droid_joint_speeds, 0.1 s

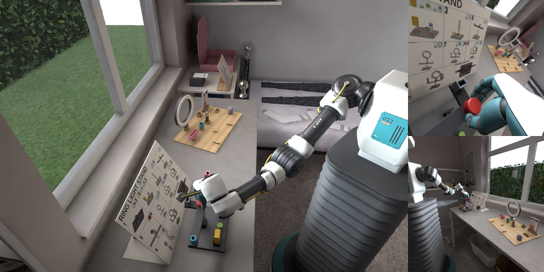R joints 52 4 44 -33 -106 102, 564 -376 181, 0 1 -100, -37 -93 -1, 31, tips 16 24 124, 24 70 125, 6 70 125, -10 43 56, -22 41 51. Torso joints 451. Base. Camera 926 125 1002, -48 -61 -63, -76 64 -4

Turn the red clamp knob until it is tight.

[-0.63, 0.06, 1.18, 0.10, 0.53, -1.65, 0.67, 0.000, 0.000, 0.000, 0.000, 0.000, 0.000, 0.000, 0.000, 0.000, 0.000, 0.000, 0.000, 0.000, 0.000, 0.000, 0.000, 0.000, 0.000, 0.00]
